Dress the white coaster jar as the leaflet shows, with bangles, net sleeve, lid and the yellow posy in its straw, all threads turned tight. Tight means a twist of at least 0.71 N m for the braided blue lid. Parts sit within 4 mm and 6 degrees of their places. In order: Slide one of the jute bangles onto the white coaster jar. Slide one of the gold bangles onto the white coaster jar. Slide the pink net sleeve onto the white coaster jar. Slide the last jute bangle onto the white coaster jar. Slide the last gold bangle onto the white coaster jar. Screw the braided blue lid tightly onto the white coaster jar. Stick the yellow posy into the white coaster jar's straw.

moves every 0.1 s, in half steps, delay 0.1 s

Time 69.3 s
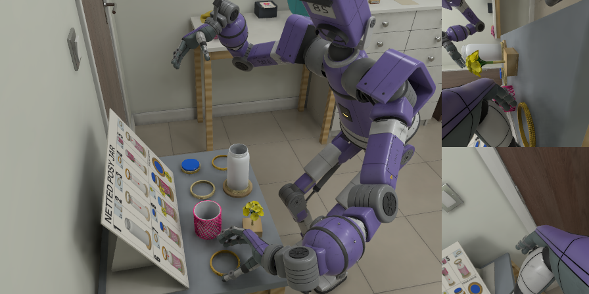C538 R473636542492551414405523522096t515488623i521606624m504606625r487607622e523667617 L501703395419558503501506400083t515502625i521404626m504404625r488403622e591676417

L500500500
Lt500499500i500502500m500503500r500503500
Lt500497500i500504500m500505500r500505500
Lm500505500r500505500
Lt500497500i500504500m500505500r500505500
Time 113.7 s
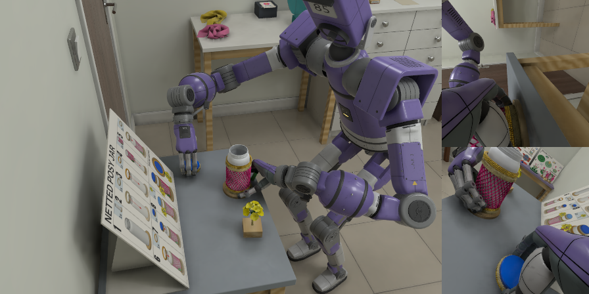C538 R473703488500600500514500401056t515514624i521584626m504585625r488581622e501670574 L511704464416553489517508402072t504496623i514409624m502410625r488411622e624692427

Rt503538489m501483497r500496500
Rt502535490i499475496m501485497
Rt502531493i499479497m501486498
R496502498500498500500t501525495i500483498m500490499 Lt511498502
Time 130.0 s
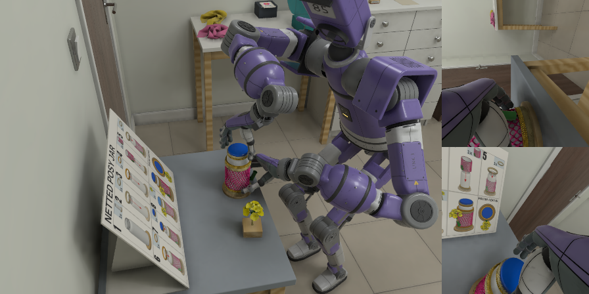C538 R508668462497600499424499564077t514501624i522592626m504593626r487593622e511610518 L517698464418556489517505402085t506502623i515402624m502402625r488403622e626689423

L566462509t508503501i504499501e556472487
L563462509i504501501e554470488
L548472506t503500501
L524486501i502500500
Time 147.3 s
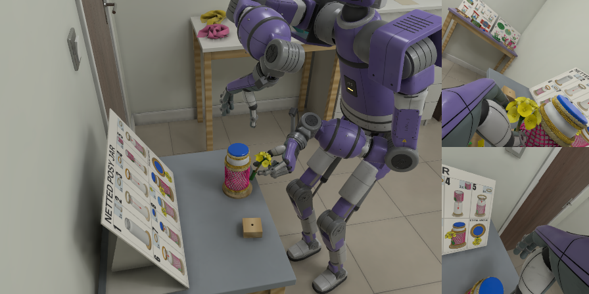C538 R509641463497600499424499564077t515501625i522592626m504593626r487593622e515587519 L526688466407533481479496598015t515474624i515431625m507456572r490460564e635684479

hold
L506500501
L519502505m500500501e515498493
L532502508e527494492
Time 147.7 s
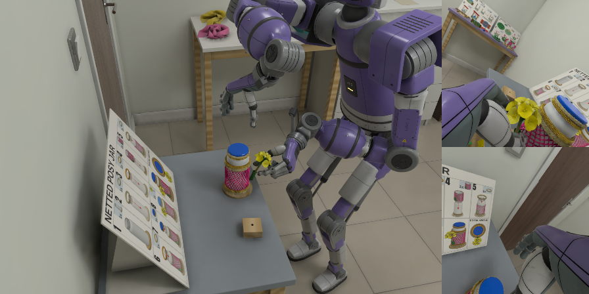C538 R509641463497600499424499564077t515501625i522592626m504593626r487593622e515587519 L527688466407533481479496598014t515473624i515433626m507456574r490460566e636684478

L540502509
L545502508
L542502508
L540498499
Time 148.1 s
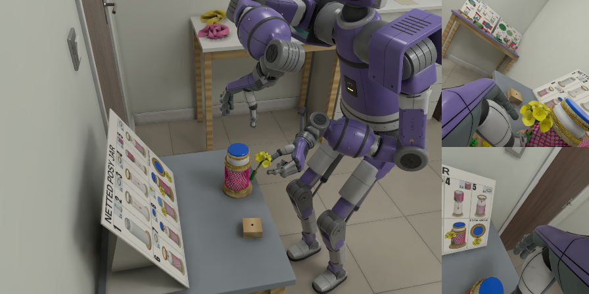C538 R509641463497600499424499564077t515501625i522592626m504593626r487593622e515587519 L535689468407533481479496598014t515473624i515433626m507457574r490460566e645682478

L535492480
L533482458e533484461
L536470436e535478444
L538460422e539470436
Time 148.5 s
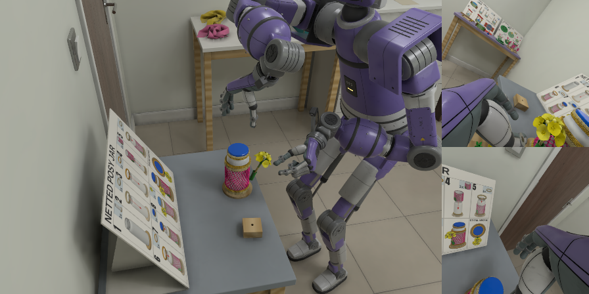C538 R509641463497600499424499564077t515501625i522592626m504593626r487593622e515587519 L543686462407533481479496598014t515473624i515433626m507457574r490460566e652678470

L533458423e536466436
L526464433e527468443
L519472450e519474457
L514482469e512482473
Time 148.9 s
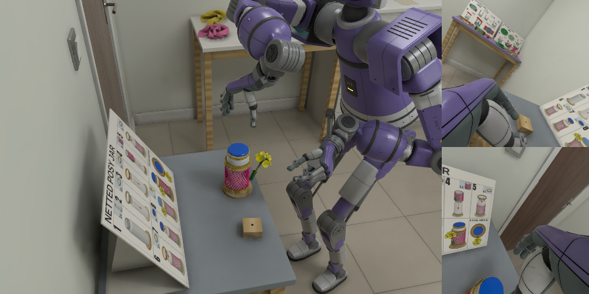C538 R509641463497600499424499564077t515501625i522592626m504593626r487593622e515587519 L550678447407533482479496598014t515473624i515433626m507457574r490460566e659671458

L507492487
L502498496
hold
hold
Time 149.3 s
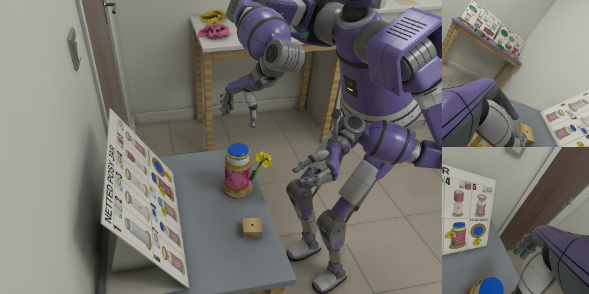C538 R509641463497600499424499564077t515501625i522592626m504593626r487593622e515587519 L551676444407533481479496598014t515473624i515433626m507457574r490460566e660670456

hold
hold
hold
hold
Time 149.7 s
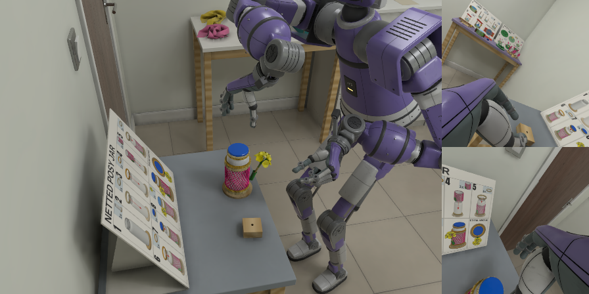C538 R509641463497600499424499564077t515501625i522592626m504593626r487593622e515587519 L551676444407533481479496598014t515473624i515433626m507457574r490460566e660670456

hold
hold
hold
hold
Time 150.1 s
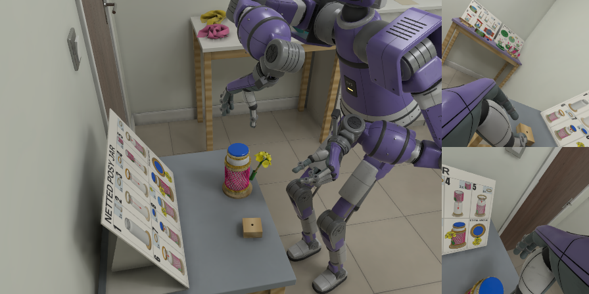C538 R509641463497600499424499564077t515501625i522592626m504593626r487593622e515587519 L551676444407533481479496598014t515473624i515433626m507457574r490460566e660670456

done
